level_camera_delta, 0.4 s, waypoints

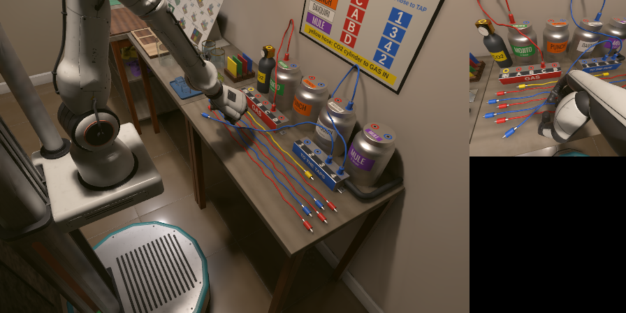R -19 753 970, -23 86 46, 97 24 4, 13, tips 24 42 155, 25 91 157, 9 62 105, -14 57 94, -30 56 85. Base. Camera 866, 2 72 69, 100 -2 0

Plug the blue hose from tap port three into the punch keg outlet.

R449529565501435477499t500501500i500500500m500500499r500500500l500500500 B500500500
